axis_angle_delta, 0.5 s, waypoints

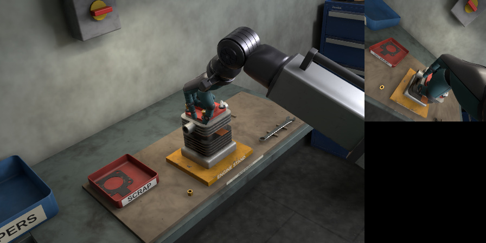R 698 272 199, 3 1 -100, 97 24 3, 7, tips 15 29 122, 15 66 123, 6 36 86, -8 31 78, -18 32 70. Base. Camera 30 644 658, 77 -37 -52, -49 -86 -11

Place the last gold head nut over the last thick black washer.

position: -3.9 6.3 -7.9; thumb: 0.0 0.1 0.0; index: 0.0 0.1 0.0; middle: 0.0 0.0 0.0; ring: 0.0 0.0 -0.1; little: 0.0 0.0 0.0
base: 0.0 0.0 0.0
